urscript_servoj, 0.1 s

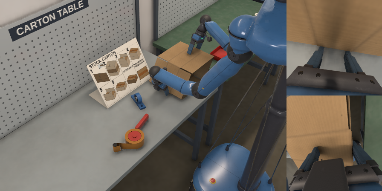R joints 5 21 96 22 -112 5, 559 -176 163, 9 34 -94, 0 -94 -34, 94. L joints 1 21 69 21 -91 89, 558 146 16, 0 -36 -93, -100 0 0, 60. Torso joints 763. Base. Camera -361 1302 1348, 51 -53 -68, -74 -67 -2
servoj([0.0803, 0.3611, 1.6766, 0.3836, -1.9491, 0.0920]) # right
rq_move(0) # right
servoj([0.0210, 0.3592, 1.2129, 0.3668, -1.5805, 1.5555]) # left
rq_move(92) # left
set_torso([0.763])
set_base([0.000, 0.000, 0.0000])

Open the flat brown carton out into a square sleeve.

servoj([0.0444, 0.3708, 1.6656, 0.4671, -1.9376, 0.1627]) # right
servoj([0.1189, 0.3829, 1.0947, 0.6111, -1.5606, 1.4232]) # left
set_base([0.000, 0.000, 0.0005])
